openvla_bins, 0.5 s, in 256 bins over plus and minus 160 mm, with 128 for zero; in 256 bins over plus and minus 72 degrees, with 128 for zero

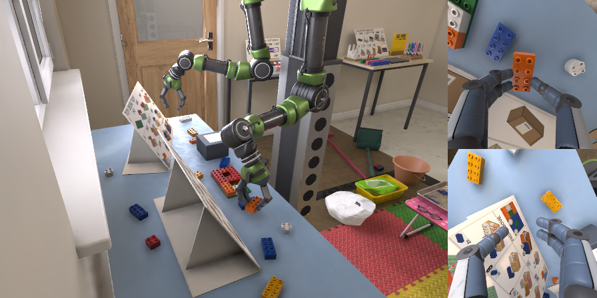R -248 -212 1471, -3 89 46, 98 12 -16, 46, tips 0 -32 145, 12 31 146, -12 31 147. L 93 172 944, 0 88 48, 79 29 -54, 26, tips 0 21 144, 12 -22 146, -12 -22 146. Base. Camera 660, 1 -88 -47

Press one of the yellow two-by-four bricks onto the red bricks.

81 132 216 126 157 138 92 128 128 128 128 128 128 128 128 128 124 98 170 128 196 163 22 128 128 128 128 128 128 128 128 128 128 128 128
